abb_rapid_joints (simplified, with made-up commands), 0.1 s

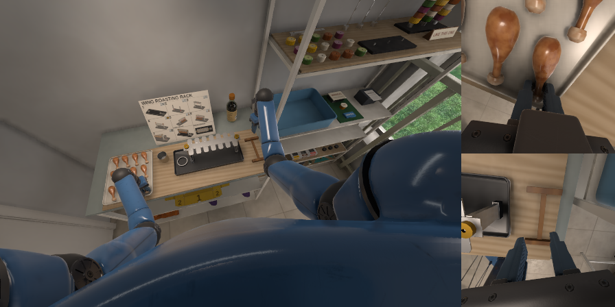R joints 9 31 79 0 -110 155, 602 -298 213, 0 0 -100, 27 -96 0, 36. L joints 25 12 75 0 -86 -6, 464 395 30, 0 0 -100, 33 -94 0, 20. Torso joints 845. Base. Head -14 60. Camera 95 -16 904, 48 -12 -87, -24 -97 0
T_ROB_R: MoveAbsJ [8.9,30.8,78.7,-0.2,-109.6,155.2], v10, fine, tool0;
T_ROB_R: g_MoveTo 36.0;
T_ROB_L: MoveAbsJ [25.1,11.6,74.7,0.1,-86.3,-5.6], v10, fine, tool0;
T_ROB_L: g_MoveTo 20.1;
Set_torso [845.0];
Set_base [0.0,0.0,0.0];
Set_head [-14.0,60.0];

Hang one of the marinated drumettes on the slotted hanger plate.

T_ROB_L: MoveAbsJ [25.0,11.8,75.9,0.1,-87.7,-5.5], v50, fine, tool0;
T_ROB_L: g_MoveTo 17.5;
